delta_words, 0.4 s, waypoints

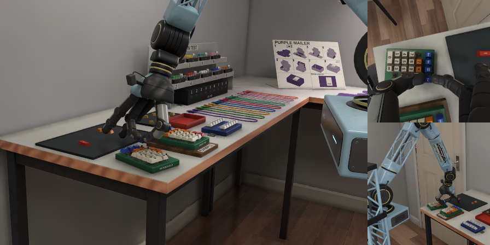R -99 303 1017, -24 93 -29, -72 4 70, 11, tips 0 -19 158, 30 112 167, 0 15 160, -30 112 167. Camera 340, 1 24 97, 100 -4 0

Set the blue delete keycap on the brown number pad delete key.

R left 1 down 6 near 2 tipnear 1 close 11t500501500i500500500m500498499r500500500
